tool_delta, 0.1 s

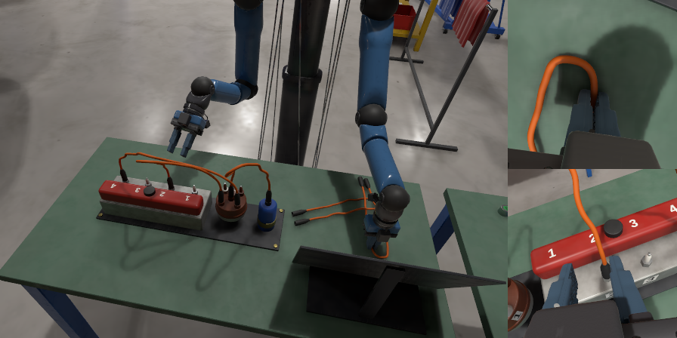R -217 712 810, -32 57 -75, -92 -1 38, 37. L 414 918 614, 0 100 0, -100 0 5, 6. Base. Camera 930, 2 70 72, 100 -3 0

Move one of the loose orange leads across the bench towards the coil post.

R500499500500500500500 L500498502500500500494 B500500500
